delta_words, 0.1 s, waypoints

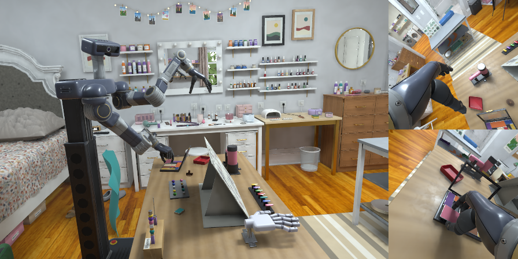R -202 569 1663, 12 99 9, 98 -10 -17, 22, tips 15 22 124, 15 73 126, 6 45 63, -10 42 56, -22 41 51. L 30 110 1581, 0 100 0, -100 0 0, 96, tips 15 12 123, 21 -106 124, 4 -106 125, -13 -107 122, -28 -104 102. Base. Camera 595, -1 21 98, 100 5 0

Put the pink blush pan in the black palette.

R down 1 tipaway 0 open 4t500498500i500502500m500500500r501499501l501499501 L near 1 tipaway 0 B500500500
